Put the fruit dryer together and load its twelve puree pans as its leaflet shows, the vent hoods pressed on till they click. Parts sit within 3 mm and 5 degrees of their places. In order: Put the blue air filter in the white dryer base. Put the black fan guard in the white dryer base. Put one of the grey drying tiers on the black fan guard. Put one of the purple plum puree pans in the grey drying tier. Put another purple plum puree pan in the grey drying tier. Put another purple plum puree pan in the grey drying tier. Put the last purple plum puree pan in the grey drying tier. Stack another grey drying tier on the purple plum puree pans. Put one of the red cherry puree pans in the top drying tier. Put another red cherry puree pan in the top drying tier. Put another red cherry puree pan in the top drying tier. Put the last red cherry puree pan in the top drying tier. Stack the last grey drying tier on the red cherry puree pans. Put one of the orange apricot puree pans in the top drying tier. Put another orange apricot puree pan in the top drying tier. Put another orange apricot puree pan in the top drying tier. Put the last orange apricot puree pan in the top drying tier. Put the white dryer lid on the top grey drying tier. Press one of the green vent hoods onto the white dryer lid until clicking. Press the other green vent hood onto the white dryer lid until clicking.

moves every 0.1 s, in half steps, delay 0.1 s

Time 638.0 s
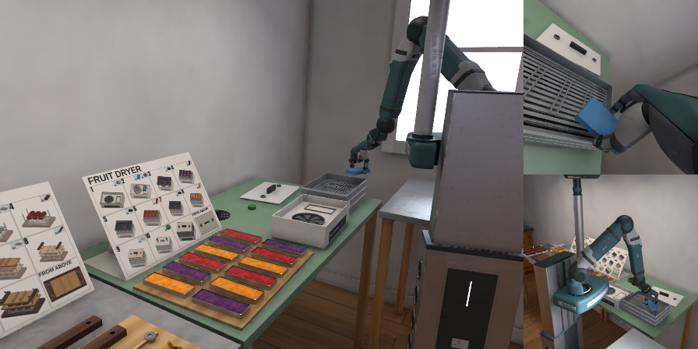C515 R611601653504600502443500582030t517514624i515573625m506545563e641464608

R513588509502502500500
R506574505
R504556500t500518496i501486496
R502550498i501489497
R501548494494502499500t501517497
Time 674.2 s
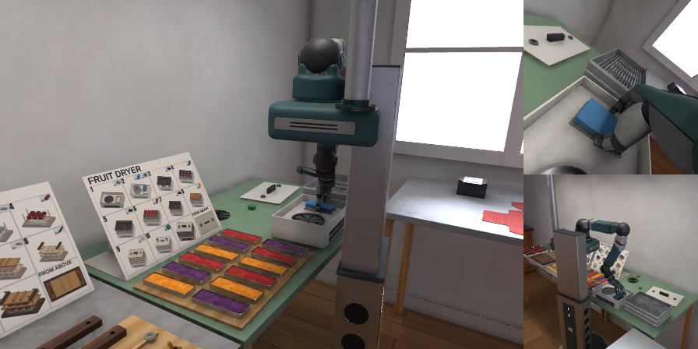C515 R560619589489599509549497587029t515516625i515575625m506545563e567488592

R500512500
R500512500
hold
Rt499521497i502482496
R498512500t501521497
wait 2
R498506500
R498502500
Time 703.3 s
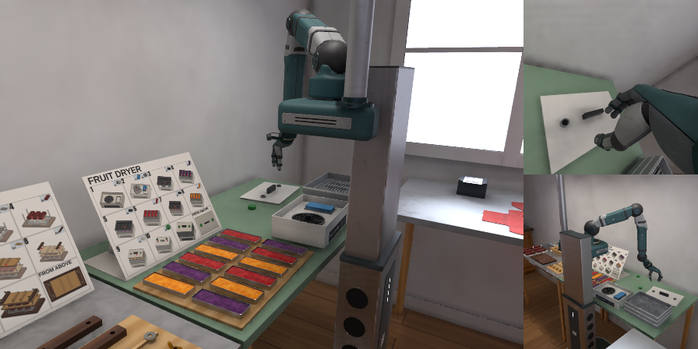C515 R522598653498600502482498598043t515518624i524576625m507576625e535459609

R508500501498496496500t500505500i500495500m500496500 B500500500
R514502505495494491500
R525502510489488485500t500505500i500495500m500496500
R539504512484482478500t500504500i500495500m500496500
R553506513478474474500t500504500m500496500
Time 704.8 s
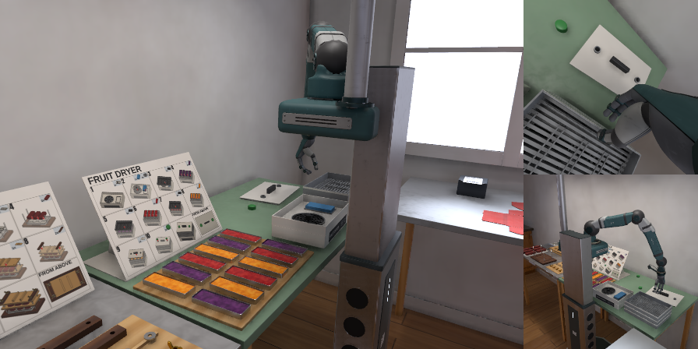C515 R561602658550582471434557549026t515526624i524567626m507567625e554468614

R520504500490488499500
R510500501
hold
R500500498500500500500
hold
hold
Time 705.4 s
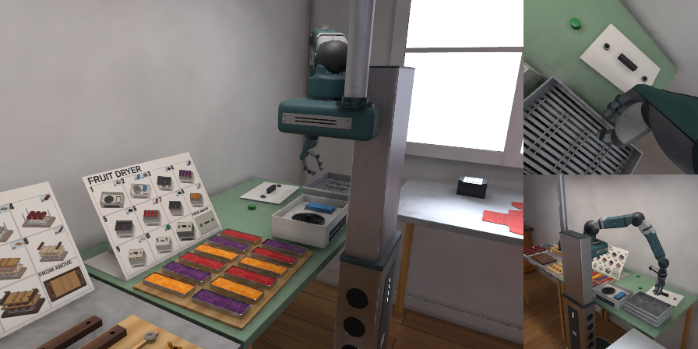C515 R565603658552580469431560541026t515526624i524568626m507567625e556471615

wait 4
R498508500
R498516500
R498528500
R498536502
R498538500
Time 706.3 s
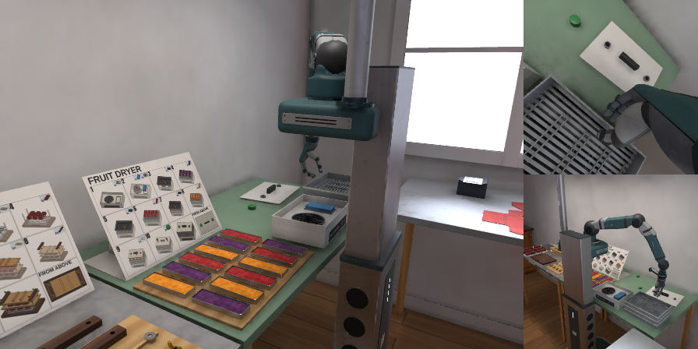C515 R564607657552580469431560541026t515526624i524568626m507567625e556474615

R500534502
R500528500
R500522500
R500516500
R500512500
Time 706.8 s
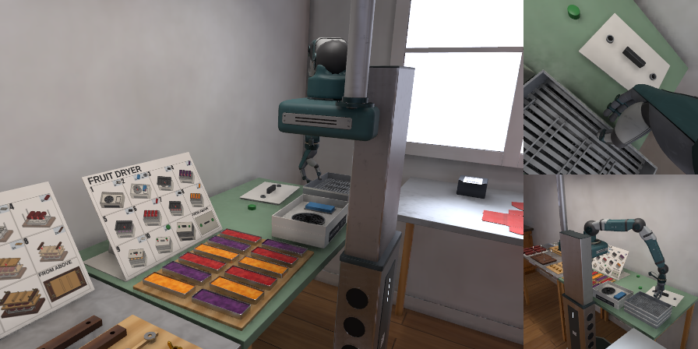C515 R564614658552580469431560541026t515526624i524568626m507567625e556481617

hold
hold
hold
Rt500505500i500495500m500495500
hold
Rt500505500i500494500m500495500
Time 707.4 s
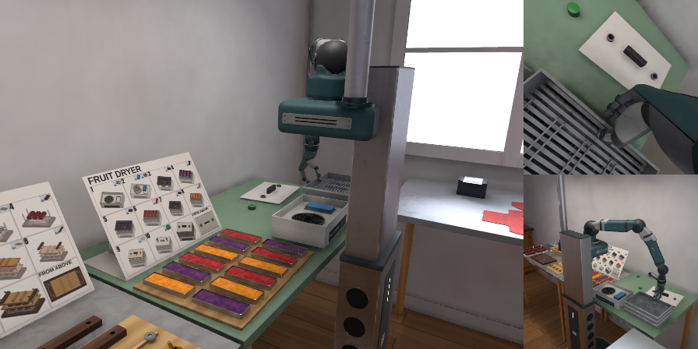C515 R564616658552580469431560541024t515527624i524567626m507566625e556482617

Rt500504500i500494500m500495500
Rt500504500i500494500m500495500
Rt500504500i500494500m500494500
Rt500499500i500494500m500494500
Ri500494500m500494500
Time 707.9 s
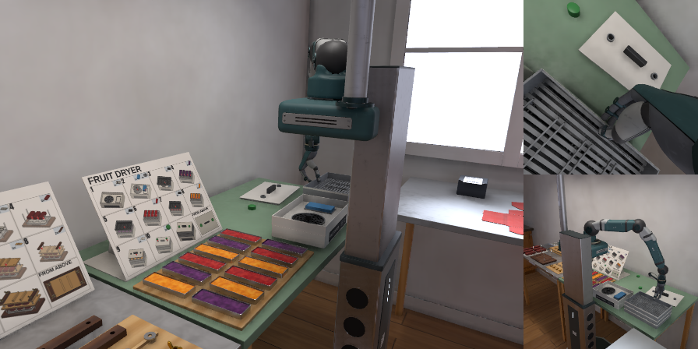C515 R564616658552580469431560541009t515533625i524557626m507557626e556482617

Rt500505499i500498499m499498499
Rt501512497i499497498m499498498
Rt501517495i499496497m499496497
R500500500t501516495m500495497
Ri499495498m500494497
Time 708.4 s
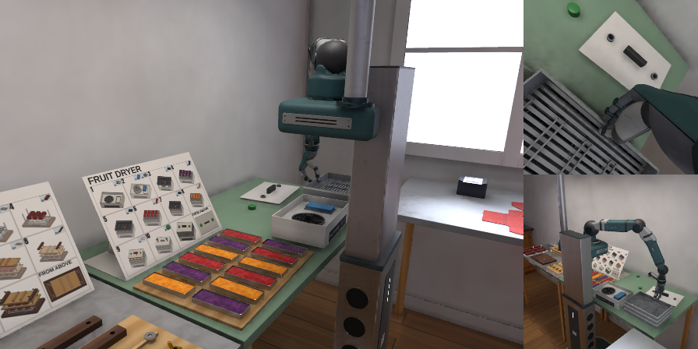C515 R564616658552580469431560541006t515534624i524554625m506556626e556482617

Rt501514496
hold
Rt501513496
hold
R500496500
R500488500
R498476498
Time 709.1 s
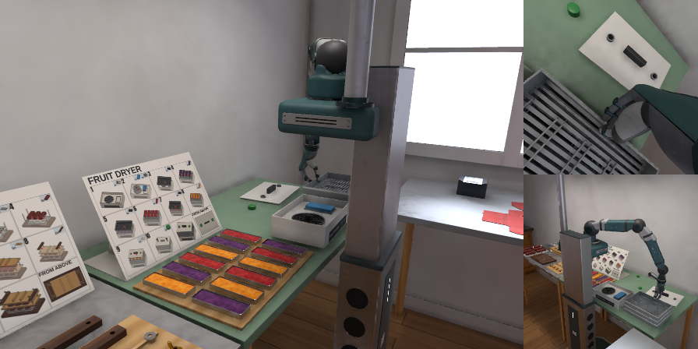C515 R564615658552580469431560541006t515535624i524554625m507557626e556482617

R497462494
R492452481
R485454462
R478464440500502500500
R470480417498504500500
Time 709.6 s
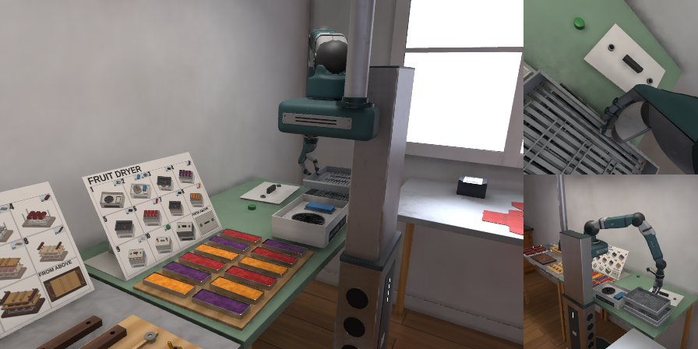C515 R562606652552580470431560541006t515535624i524554625m507557626e555472615

R467492402498504500500
R468498396498504500500
R470500395500504500500
R472500393498504500500
R476500395498504500500
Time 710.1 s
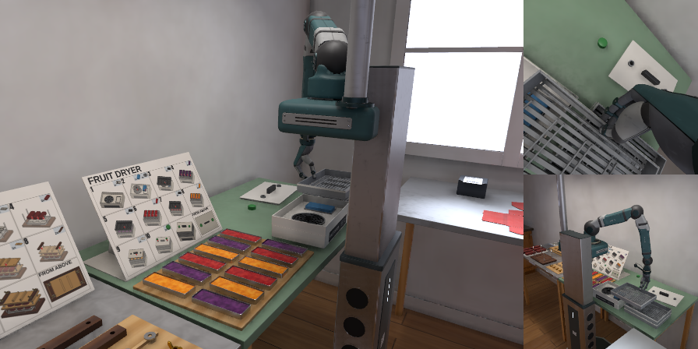C515 R554604627551580469433560544006t515535624i524554625m507557626e551460611

R478500397498504500500m499492496
R479500402498504500500
R481500408498504500500
R477500423500508500500
R470502439500512500500
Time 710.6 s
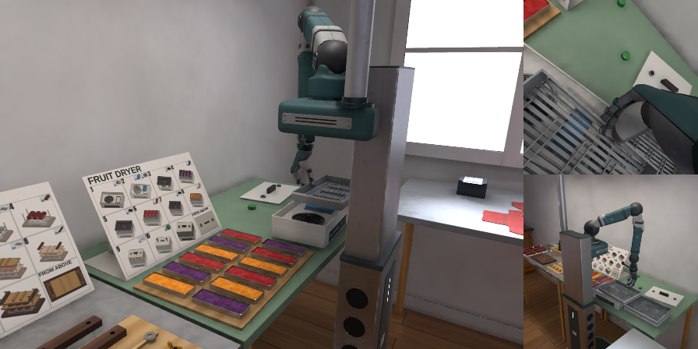C515 R549605602549580467434560546005t515535624i524554625m506556625e545457610

R466502459498514500500
R466502475498514500500
R471500487498512500500
R480500494500510500500
R488500497
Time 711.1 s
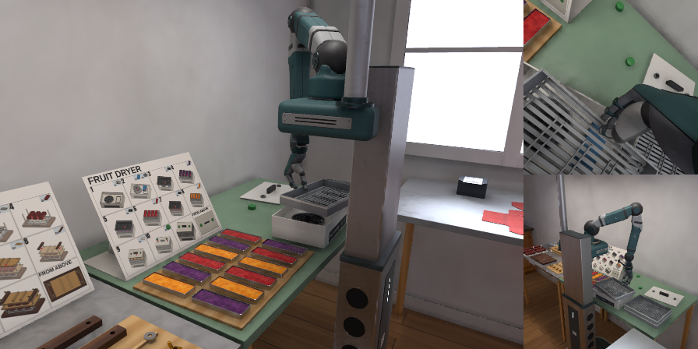C515 R542605594545581462439559553005t515535624i524554625m506556625e537458609

hold
hold
hold
hold
hold
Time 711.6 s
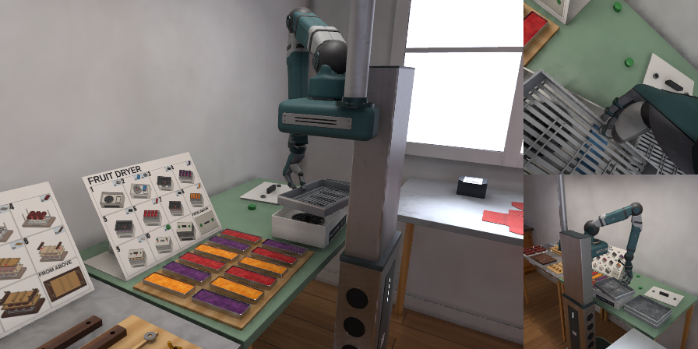C515 R540605593544581461440559555005t515535624i524554625m506556625e535458609

hold
hold
hold
hold
R494500497498498498500
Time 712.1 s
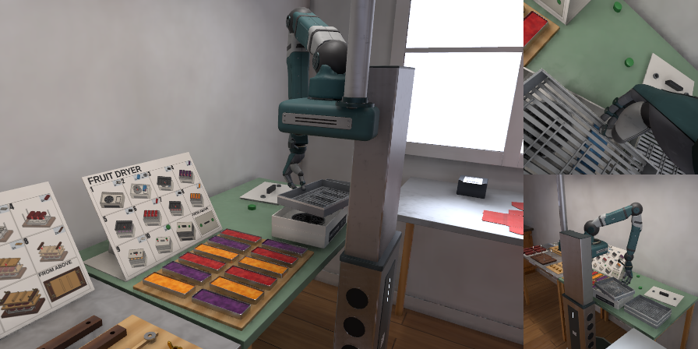C515 R540605593544581461440559555005t515535624i524554625m506556625e535458609

R489500493498496498500
R481502488498492498500
R475504484498488498500
R472504479498484500500
R472504477500484500500
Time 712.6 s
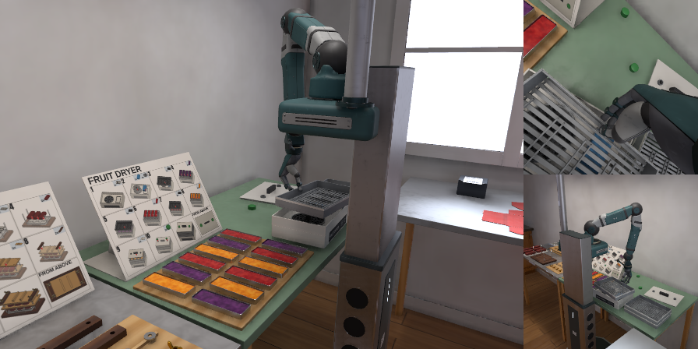C515 R536606591547581464437559550005t515535624i524554625m506556625e530459608

R474504479500486500500
R478504482498488500500
R481504484498488498500
R483502486498490500500
R487502489500492500500
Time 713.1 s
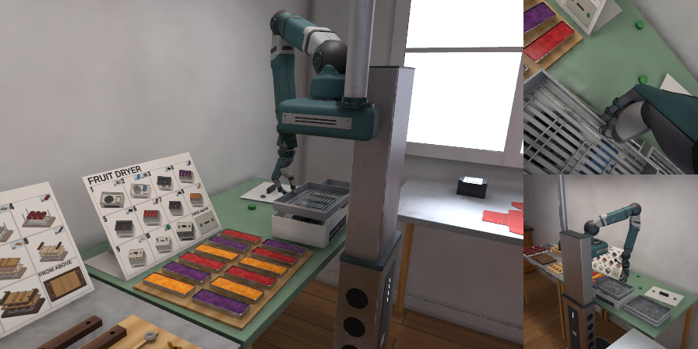C515 R531607586551581469432559543005t515535624i524554625m506556625e521461605

R489502489500494500500
R493502491498494500500
R495500493
hold
hold
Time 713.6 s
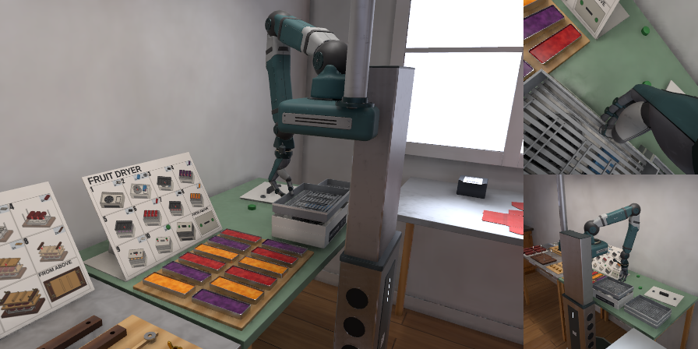C515 R528608584552581472429559539005t515535624i524554625m506556625e517461604

hold
hold
hold
hold
hold
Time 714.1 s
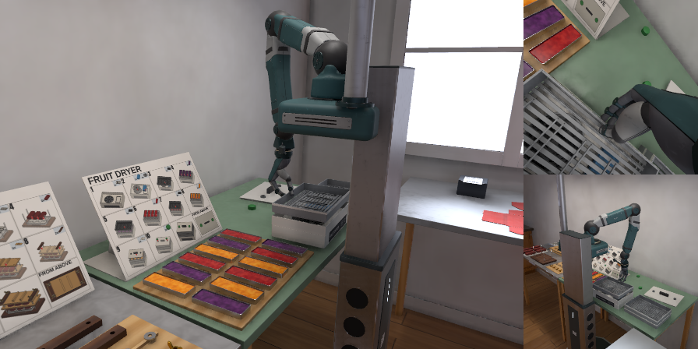C515 R528608584552581472429559539005t515535624i524554625m506556625e517461604

hold
hold
R500504500500500500500
R500510502
R500514502
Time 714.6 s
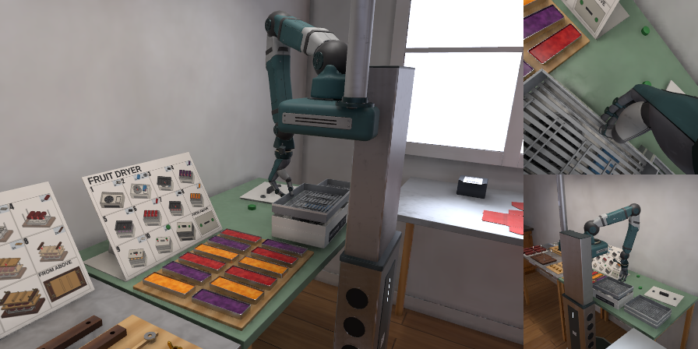C515 R528609584552581473429559539005t515535624i524554625m506556625e517462604

R500514502
R500512500
R500508500
hold
hold
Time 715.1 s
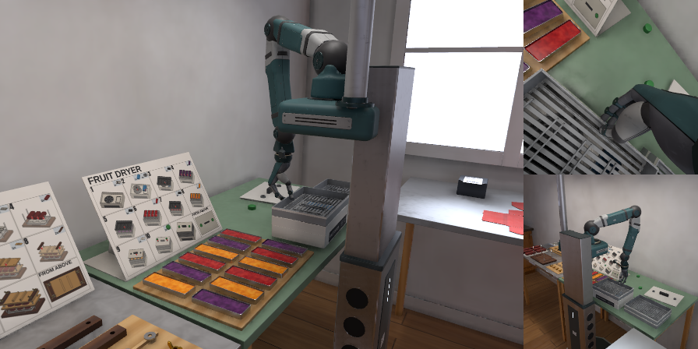C515 R528612584552581473429559539005t515535624i524554625m506556625e516465605

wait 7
R500500500500500500500t501507498i499497499m500497499
Rt499500500i500499500m500499500
Rt500498500i500502500m500502500
Rt500496500i500504500m500505500
R502500500500500500500t500490500i501513500m500512500
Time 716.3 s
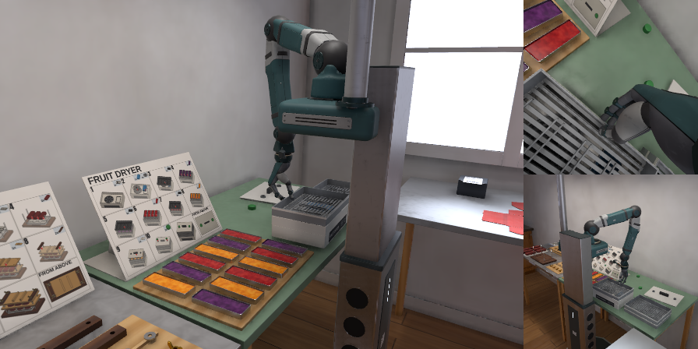C515 R528612584552581473429559539008t515533625i524555625m506556625e516465605

Rt500490500i500514500
Rt500495500i500509500
Ri499503500
Rt500501500m500501500
hold
R500496500
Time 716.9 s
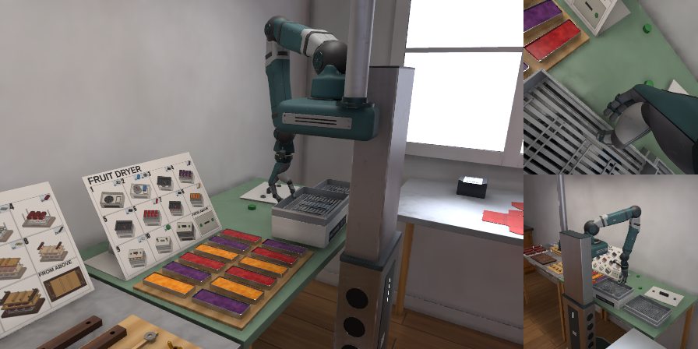C515 R528612584552581473429559539029t515524624i524569625m506568625e516465605

R500488500
R500472500
R500456500
R500448500
R500448498
